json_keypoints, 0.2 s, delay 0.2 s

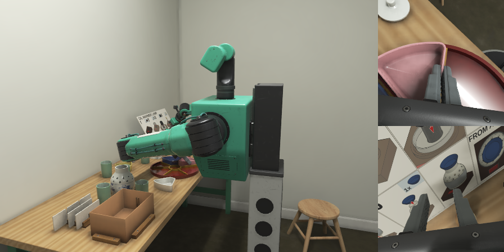R 549 -650 140, 56 -30 -77, -47 -88 0, 36. L 325 -339 38, -52 -39 -76, -60 80 0, 3. Base. Camera -166 1120 559, 31 -93 -20, -95 -32 -1
{"right": {"points": [481.7, -614.2, 232.2, 562.3, -625.7, 139.7, 536.1, -675.0, 139.8]}, "left": {"points": [386.9, -292.8, 130.2, 318.1, -329.8, 38.5, 331.8, -348.3, 38.5]}, "base": [0.0, 0.0, 0.000]}

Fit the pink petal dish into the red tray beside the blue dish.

{"right": {"points": [481.8, -614.1, 232.1, 562.5, -625.6, 139.7, 536.3, -674.9, 139.8]}, "left": {"points": [387.2, -292.6, 130.1, 311.4, -320.3, 38.4, 339.0, -357.3, 38.4]}, "base": [0.0, 0.1, 0.000]}
